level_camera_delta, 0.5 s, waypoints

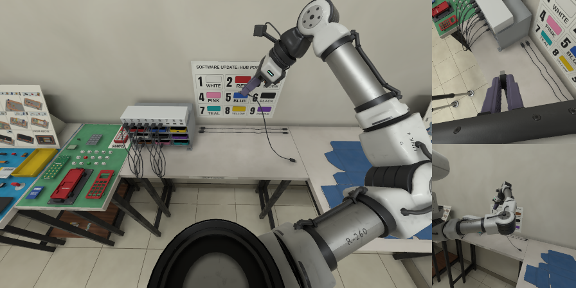R 95 263 459, -54 82 19, 33 0 94, 11. Base. Head 0 49. Camera 619, 0 75 66, 100 0 0

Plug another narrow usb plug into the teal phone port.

R363620507495546494489 E499500
